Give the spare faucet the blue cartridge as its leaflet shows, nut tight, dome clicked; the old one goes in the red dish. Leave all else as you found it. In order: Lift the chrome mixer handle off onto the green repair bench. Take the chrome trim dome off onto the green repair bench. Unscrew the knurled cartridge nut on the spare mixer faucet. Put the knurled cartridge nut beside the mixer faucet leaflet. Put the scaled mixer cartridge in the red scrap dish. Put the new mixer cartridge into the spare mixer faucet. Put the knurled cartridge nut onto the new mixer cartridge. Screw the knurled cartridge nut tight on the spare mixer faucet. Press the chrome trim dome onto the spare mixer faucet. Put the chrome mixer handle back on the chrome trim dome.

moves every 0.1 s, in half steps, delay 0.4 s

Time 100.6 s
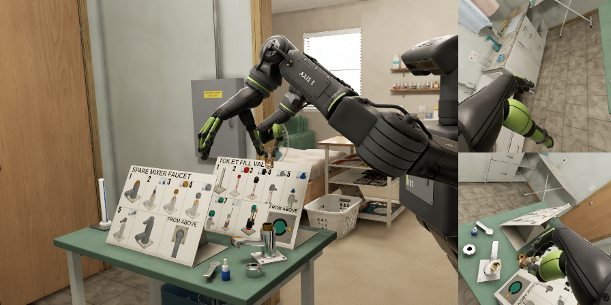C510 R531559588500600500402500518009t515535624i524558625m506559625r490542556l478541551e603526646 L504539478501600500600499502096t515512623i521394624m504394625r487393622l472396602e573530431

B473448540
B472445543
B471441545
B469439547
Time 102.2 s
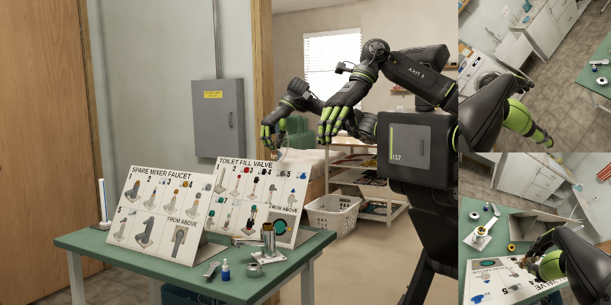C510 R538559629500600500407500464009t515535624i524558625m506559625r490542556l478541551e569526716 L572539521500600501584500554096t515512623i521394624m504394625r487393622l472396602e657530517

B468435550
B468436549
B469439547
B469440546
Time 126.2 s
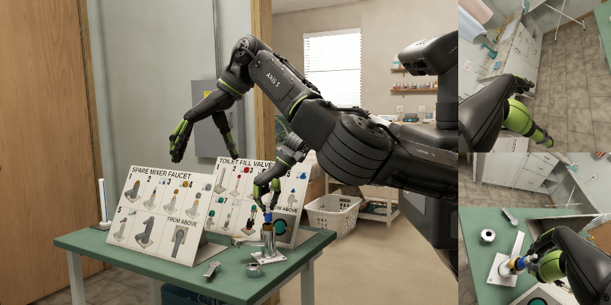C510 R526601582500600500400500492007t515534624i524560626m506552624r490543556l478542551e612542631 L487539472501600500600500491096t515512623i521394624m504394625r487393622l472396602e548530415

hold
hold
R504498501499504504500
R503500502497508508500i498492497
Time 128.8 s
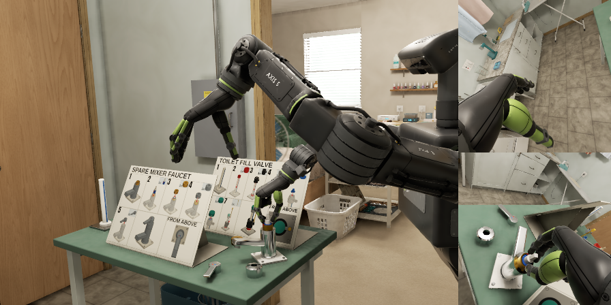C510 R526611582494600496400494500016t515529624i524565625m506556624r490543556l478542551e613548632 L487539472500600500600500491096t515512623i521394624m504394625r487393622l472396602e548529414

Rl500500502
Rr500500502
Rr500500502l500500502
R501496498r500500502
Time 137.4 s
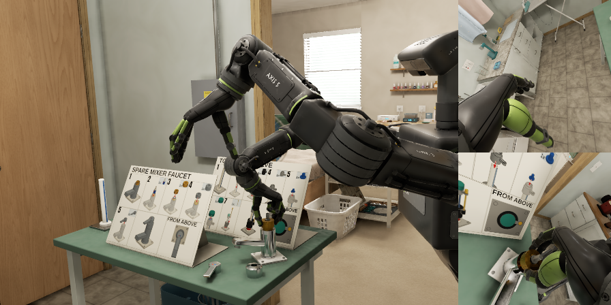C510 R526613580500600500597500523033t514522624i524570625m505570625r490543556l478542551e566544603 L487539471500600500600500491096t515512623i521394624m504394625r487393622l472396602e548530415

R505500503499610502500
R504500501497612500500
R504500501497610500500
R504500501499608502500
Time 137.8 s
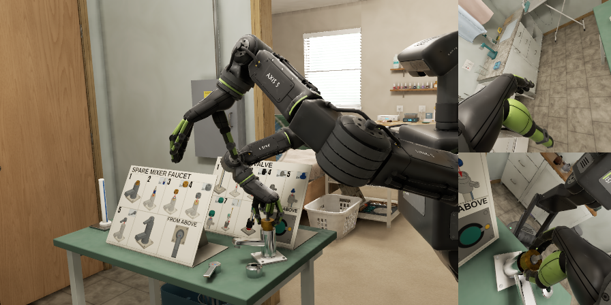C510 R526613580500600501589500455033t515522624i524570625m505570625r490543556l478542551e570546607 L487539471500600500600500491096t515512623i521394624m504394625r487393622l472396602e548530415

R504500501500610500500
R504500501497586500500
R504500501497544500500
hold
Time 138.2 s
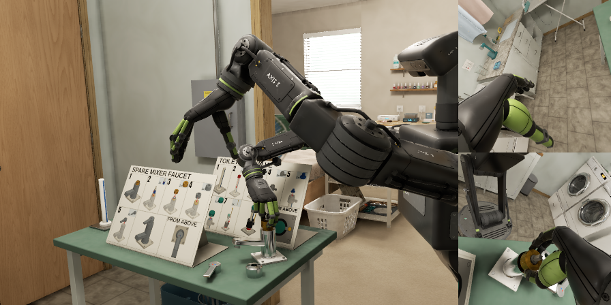C510 R526613580500600501520501402033t514522624i524570625m505570625r490543556l478542551e588548622 L487539472500600500600500491096t515512623i521394624m504394625r487393622l472396602e548530415

hold
hold
Rt502512498i499493499m500495499
R506498499502498501500t499500500i500499500m500499500
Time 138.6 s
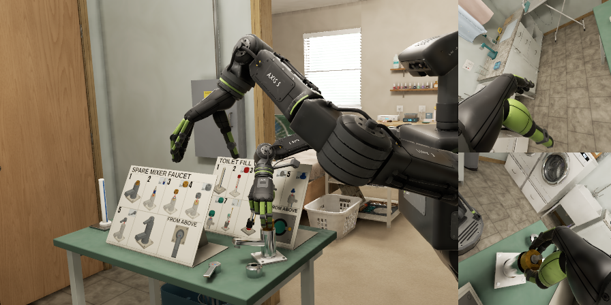C510 R526613581500600500481500402033t514523624i524571625m505570625r490543556l478542551e597548627 L487539472500600500600500491096t515512623i521394624m504394625r487393622l472396602e548530415

R506498499502496501500t500498500i500502500m500502500
R504498501500486500500t500496500i500504500m500504500
R504498501500450500500t501494500i500507500m500507500r500499502l500499501
R503496500500414500500m501506499r500497503l501497503e421496459
R501496496501394498500t501497500i500502500r500498506l500498505
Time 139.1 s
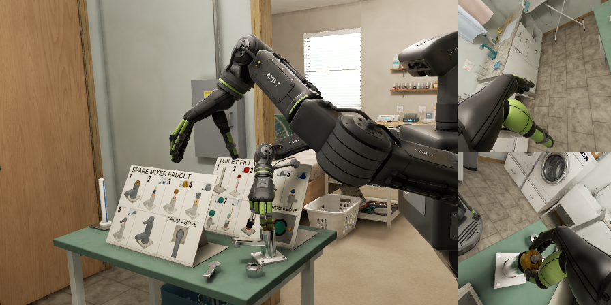C510 R526612581500600500482500402036t513521624i524572626m505571626r490543556l478542551e597548627 L487539472500600500600500491096t515512623i521394624m504394625r487393622l472396602e548530415

R499496494503392500500m501500500r500499504l500499503
R501498496502390501500l500500502
R504496498500390500500r500500502l501500502
R504496498501390498500
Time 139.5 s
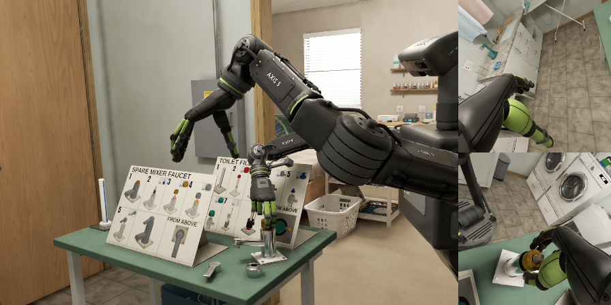C510 R527613581500600500517500401047t514516624i524578626m505578626r490541558l478540552e590548623 L487539472500600500600500491096t515512623i521394624m504394625r487393622l472396602e548530415

R503498500503390500500r500500502
R501498498502392501500t500501500r500500502l500500502e463476455
R501496498502392501500r500500502e473462462
R503494500503390500500r500500502l500500502
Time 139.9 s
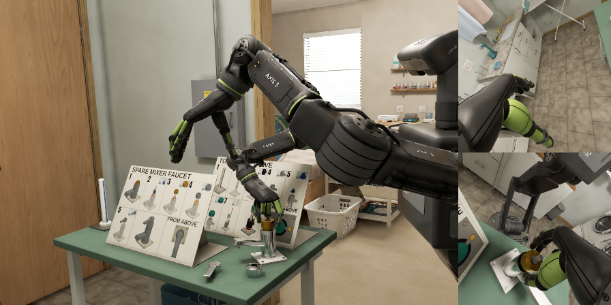C510 R526613581500600499582500443048t515515624i524578626m506578626r490540562l478539556e574548612 L486540471501600500600499491096t515512623i521394624m504394625r487393622l472396602e548530415

R503496500503390500500
R503498500500390500500e504474498
R503498500500392500500
R503498500500392500500
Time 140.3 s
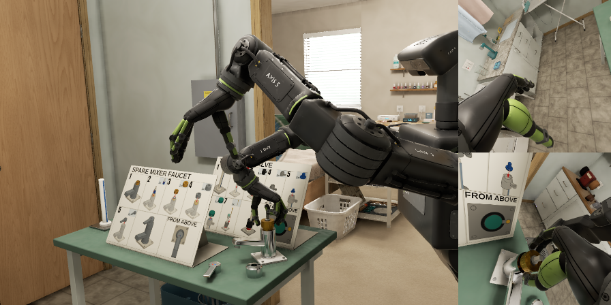C510 R526613581500600499598501521048t515516624i524578626m506578626r490540565l479539558e567543603 L487539471501600500600500491096t515512623i521394624m504394625r487393622l472396602e548530415

R501498498500390500500
R501498498500392500500
R503498500500394500500
R504498498500394500500e565508560
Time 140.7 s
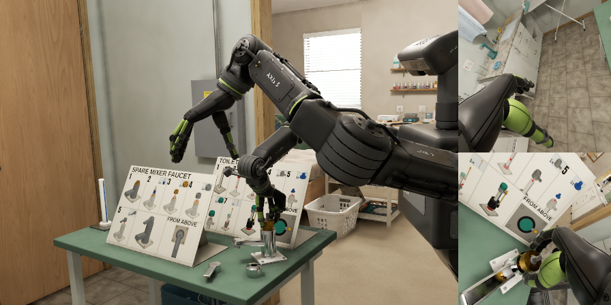C510 R526612581500600500552500585047t515516624i524578626m506578626r490540566l479539560e568537603 L487539471501600500600500491096t515512623i521394624m504394625r487393622l472396602e548530415

R504496498502400501500
R503496500500436503500
hold
R501498498500498500500
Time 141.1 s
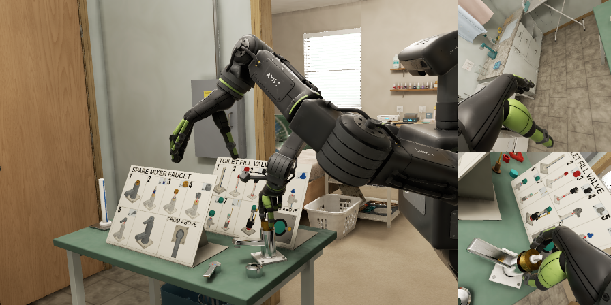C510 R526613581500600500473500596047t515516624i524578626m506578626r490540566l479539560e577535612 L487539471501600500600500491096t515512623i521394624m504394625r487393622l472396602e548530415

R500498497
Rt500505500i500494500m500495500
hold
Ri500494500m500495500
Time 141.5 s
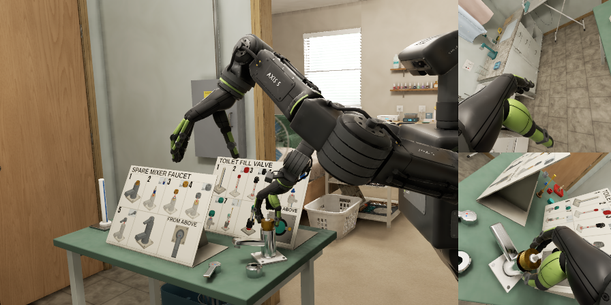C510 R527612581500600500432500573047t515516624i524578626m506578626r490540566l479539560e588537620 L487539472500600500600500491096t515512623i521394624m504394625r487393622l472396602e548530415

R503498500500502500500t500504500i500499500m500494500
Rm500499499
R504500498500502500500t500499500i499497499m500499499
R504500498500502500500t501507499i499493499m500495499r500500499l500500499
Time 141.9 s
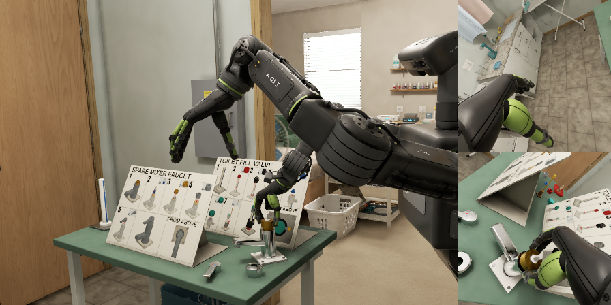C510 R526612581500600500432500573040t515519624i524574626m506575626r490540566l479539560e587537620 L487539471501600500600499491096t515512623i521394624m504394625r487393622l472396602e548530415

R503498500500508500500t501516497i499489498m500490498r500500497l500500497
R503498500500518500500t502522494i499486497m500488496l501500497
R503498500500552500500r500500497
R503498500500588500500t502516497i498490498m499491498r500500497l501501498
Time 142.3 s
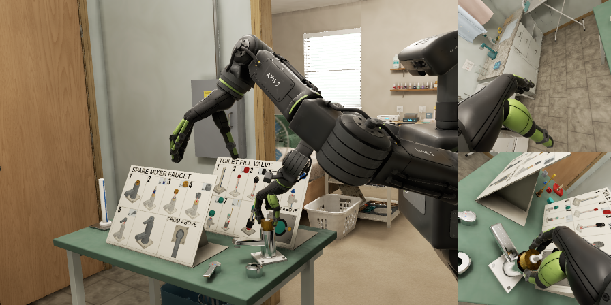C510 R526612581500600500433500574037t515521624i524573626m506573625r490540566l479539560e587537620 L487539472500600500600500491096t515512623i521394624m504394625r487393622l472396602e548530415

R501498498500606500500l501501498
R503498500500608500500t502516496r500500497l500500498
R503498500500608500500t502519495i498489498m500491497l500500498e452514454
R504498501501608498500t502522494i498488497m500490496r500501497l500500498e460498455
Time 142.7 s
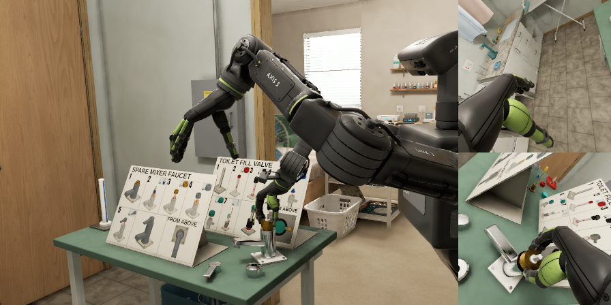C510 R526613581500600500455500589033t515523624i525571626m507571625r490540562l479539556e579537614 L487539472500600500600500491096t515512623i521394624m504394625r487393622l472396602e548530415

R503498500500608500500t502524493i498487497m500490496l500501498
R503498500500606500500r500501498l500501498e479516478
R504498501500608500500
R504498501500608500500t503523494m500490497r499501499l500501499
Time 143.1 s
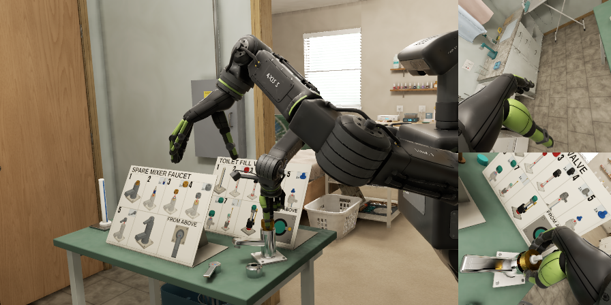C510 R526613581500600500524500597034t515522624i524570626m506570625r490540560l479540554e571539607 L486539471501600500600500491096t515512623i521394624m504394625r487393622l472396602e548530415

R504498501500608500500
R504498501500608500500e510516517
R503498502499608502500t503524494i499488497r500501499
R503498502500608503500
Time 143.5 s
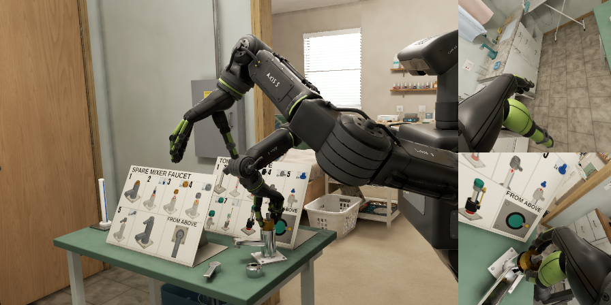C510 R526613580500600500586500550033t514522624i524570626m506570625r490541557l479541552e566542602 L487539471500600500600500491096t515512623i521394624m504394625r487393622l472396602e548530415

R504498501500608500500
R504498501500608500500t505524493
R504498501499608502500
R504498501500608503500
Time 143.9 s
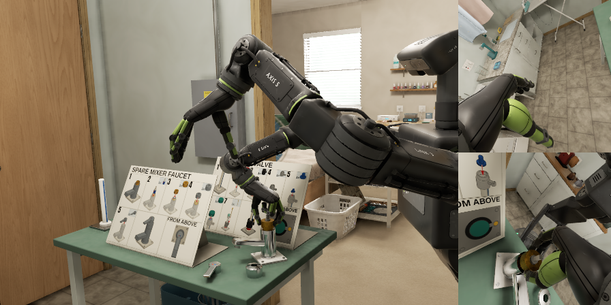C510 R526613580500600500596500473033t514522624i524570626m506570625r490542556l478542551e569545606 L487539471500600500600500491096t515512623i521394624m504394625r487393622l472396602e548530414

R506496502500610503500
R504496501499602502500t506524494i497488497
R504496501499564502500
hold
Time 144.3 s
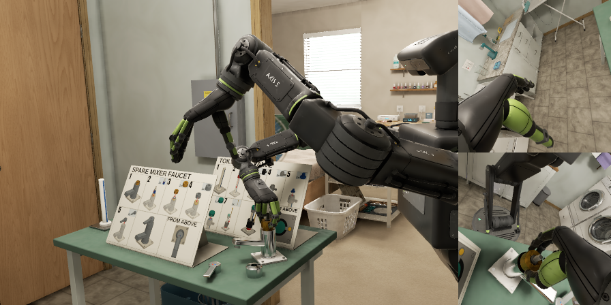C510 R526613580501600500539500408033t513522624i525569626m506570625r490543556l478542551e586547621 L487539471501600500600500491096t515512623i521394624m504394625r487393622l472396602e548530415

R504496498500504503500
hold
R506496499
Rt505517496i499490498m500491497
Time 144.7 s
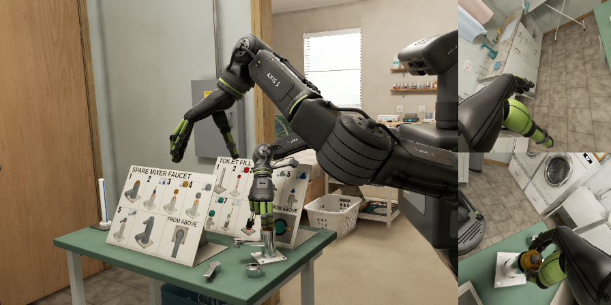C510 R526613581501600500482500402033t513523624i524571626m506571626r490543556l478542551e597547627 L487539472500600500600500491096t515512623i521394624m504394625r487393622l472396602e548530415

R506496499502496501500t502506499i500496499m500497499
Rt500499500i500501500m500501500
R506498499502494501500t500497500i499503500m500503500
R506498499502486501500t500495500i499505500m500505500
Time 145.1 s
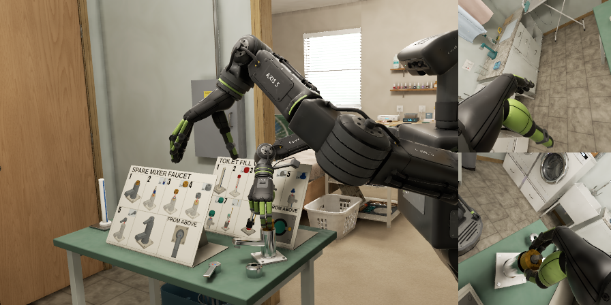C510 R526613581501600499480500402033t514523624i524571626m506571626r490543556l478542551e598547627 L487539472501600500600499491096t515512623i521394624m504394625r487393622l472396602e548530415

R503498500502450501500t501493500i500507500m500506500r500500503l500498504
R501498498502412501500t501495500i500504499m500505499r500499504l500499503
R501500496500394500500t501498500m500501499r500498507l501498506e413498447
R501500496500388500500m500499500r500499504l501499504
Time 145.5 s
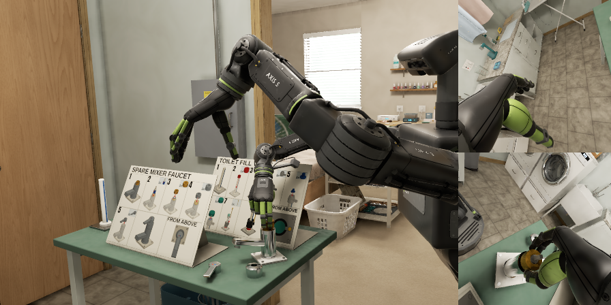C510 R527613581501600500483500401039t514520624i524574626m506574626r490543556l478542551e597547627 L487539472500600500600500491096t515512623i521394624m504394625r487393622l472396602e548530415

R500496497502388501500t500501500r500501503l501499504
R502496497502390501500i500499500r500500502
R504496498503388500500r500500502l500500502
R504496498503390500500
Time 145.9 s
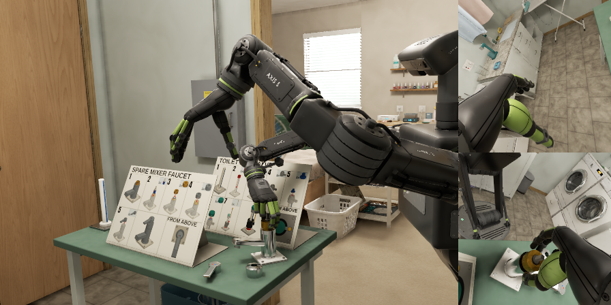C510 R527613581500600500544500410049t515515624i524578625m506579625r490541562l479539556e585547620 L487540472501600500600499491096t515512623i521394624m504394625r487393622l472396602e548530415

R501498498501390498500r500499501e465484456
R501498498500390500500r500499501e476466464
R501496498502390501500
R503496500502390501500e494466484
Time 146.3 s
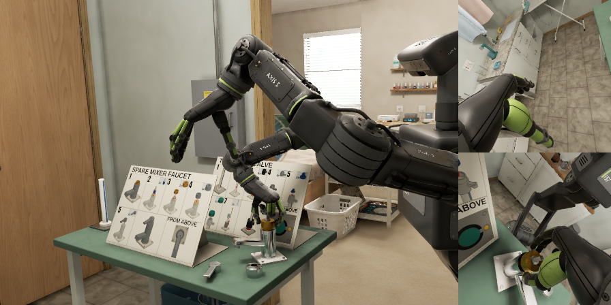C510 R527613581500600500596500471047t515516624i524578625m506578625r490541565l479539559e571547609 L487539471500600500600500491096t515512623i521394624m504394625r487393622l472396602e548530415

R503498500502390501500
R503498500502392501500
R503498500500392500500
R503498500500392500500
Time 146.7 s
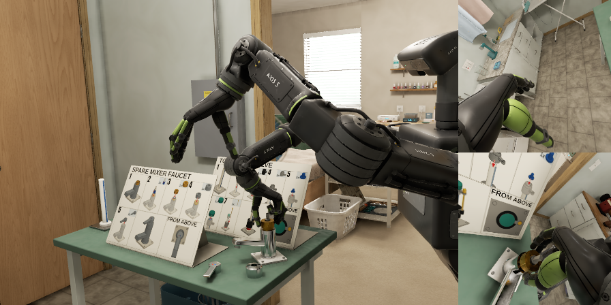C510 R526613581500600500581500558047t515516624i524577625m506578625r490540566l479539560e566540602 L487539471501600500600499491096t515512623i521394624m504394625r487393622l472396602e548530415

R503498500500392500500
R501496498500392500500
R504498498500392500500e564510559
R504498498502398501500e573534566
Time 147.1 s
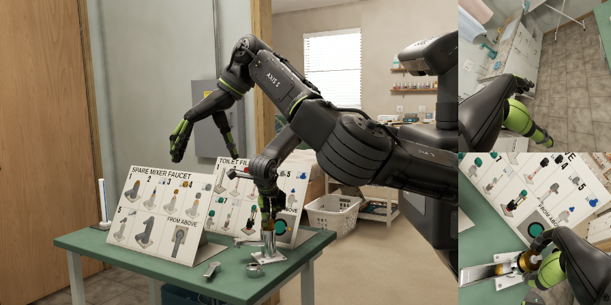C510 R526613581500600500523500597047t515516624i524577625m506578625r490540566l479539560e570536604 L487539471500600500600500491096t515512623i521394624m504394625r487393622l472396602e548530415

R503498500500436503500
R502498501499478502500
hold
hold
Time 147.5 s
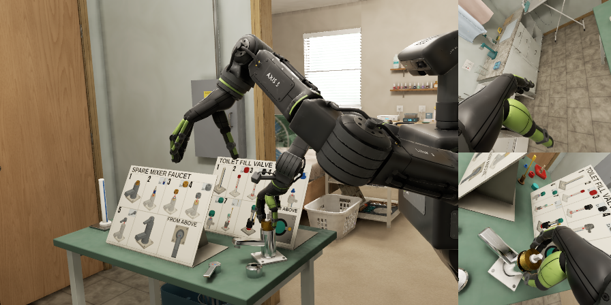C510 R527613580501600500447501585047t515516624i524577625m506578625r490540566l479539560e581535615 L487539471500600500600500491096t515512623i521394624m504394625r487393622l472396602e548530415

hold
hold
Rt500505500i500496500m500495500
hold
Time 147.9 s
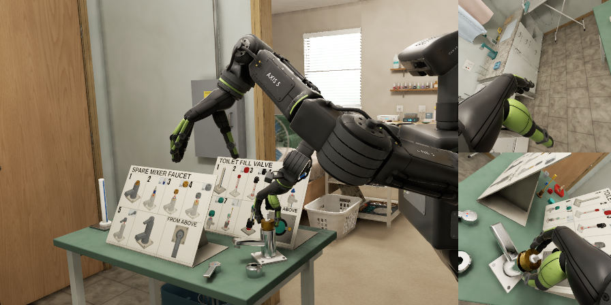C510 R526613581500600500431500573047t515516624i524577625m506578625r490540566l479539560e588538621 L487539471500600500600500491096t515512623i521394624m504394625r487393622l472396602e548530415

R501498498500502500500i500496500m500495500
R501498498t500504500i500496500m500495500
R502498497500502500500t500504500i500501500m500499500
R504498498500502500500t500499500i500501500m500499499
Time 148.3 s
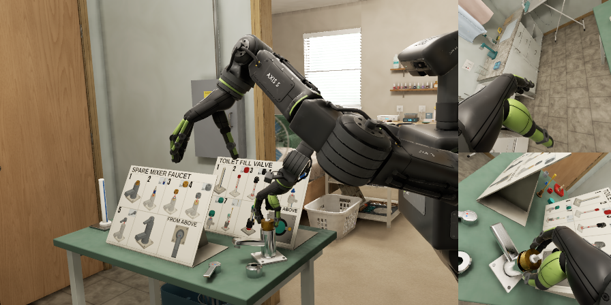C510 R527613581500600500432500573042t515518624i524575625m506575626r490540566l479539560e588538621 L487539472500600500600500491096t515512623i521394624m504394625r487393622l472396602e548530415

R504498498500506500500t501507498i500496499m500495498r500500499l500500499
R501498498502518501500t502516497i499491499m500490497r500500497l501500497
R501498498500552500500t501515497
R501498498500588500500t502515497i499492499r500500497l501501497
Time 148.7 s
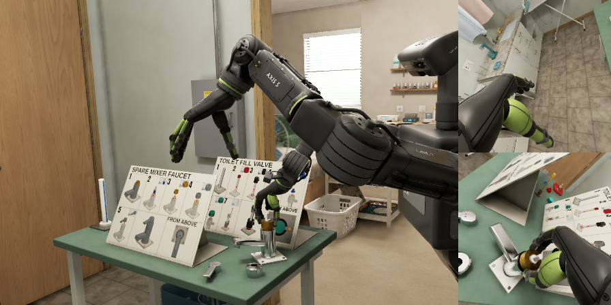C510 R526613581500600500433500574038t515521624i524574625m506573626r490540566l479539560e588538620 L487539472500600500600500491096t515512623i521394624m504394625r487393622l472396602e548530415

R501498498501606498500t502516497m500492498r500500497l501500497
R500498500501610498500t502518496i499492498m500492498l500500498
R500498500500608500500t503520495i499491498m500490497r500500497l500500498e447500446
R502498501500608500500t503522494i499490498m500489497l500500498
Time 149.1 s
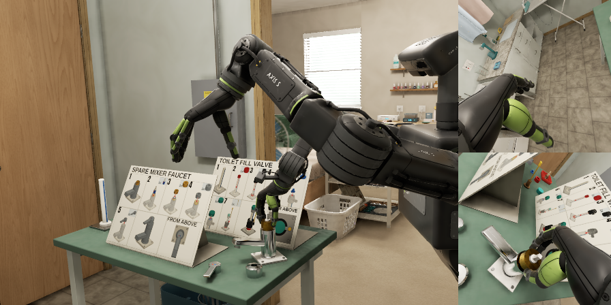C510 R527613581500600499455501589034t515523624i524572625m506571625r490540563l479539557e583538618 L487539472500600500600500491096t515512623i521394624m504394625r487393622l472396602e548530415

R503498502500608500500t504522494r500501497l500501498e469494461
R502498504500608500500l500501498
R502498504500608500500t504523494
R502498504500608500500m499490496r499501499l500501499e496522499
